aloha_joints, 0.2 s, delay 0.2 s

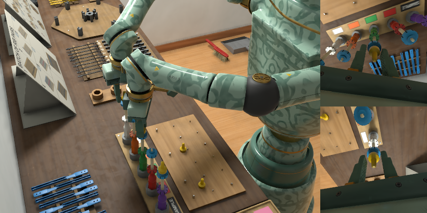R joints 118 15 -123 70 -87 85 -69, 590 -119 972, 1 0 -100, 100 -1 1, 31. L joints 103 5 -96 58 130 -105 54, 591 30 970, 0 0 -100, 52 86 0, 31. Torso joints 292. Base. Camera 829 732 1706, -29 -69 -66, -92 39 0
[1.801, 0.088, -1.678, 1.005, 2.263, -1.838, 0.949, 0.28, 2.065, 0.255, -2.148, 1.218, -1.517, 1.491, -1.200, 0.28, 0.292, 0.000, 0.000, 0.000]

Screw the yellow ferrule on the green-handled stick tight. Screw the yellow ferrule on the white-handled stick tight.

[1.751, 0.089, -1.581, 1.003, 2.211, -1.912, 0.377, 0.13, 2.062, 0.249, -2.153, 1.208, -1.511, 1.493, -0.605, 0.13, 0.292, 0.000, 0.000, 0.000]
